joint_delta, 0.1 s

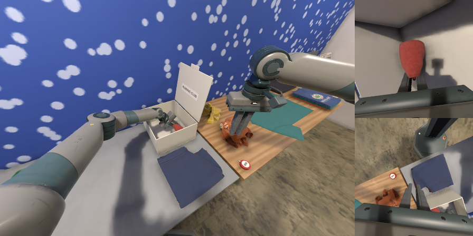R joints 102 47 -82 125 106 -99 80, 477 -210 354, 0 0 -100, 0 100 0, 14. L joints 74 17 -102 53 113 -32 53, 829 32 28, 34 -54 -77, -41 65 -64, 13. Torso joints 748. Base. Head 3 40. Camera 142 3 702, 76 4 -65, 5 -100 0

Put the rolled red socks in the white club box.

L501498500498500498501510 B500500500 E500500
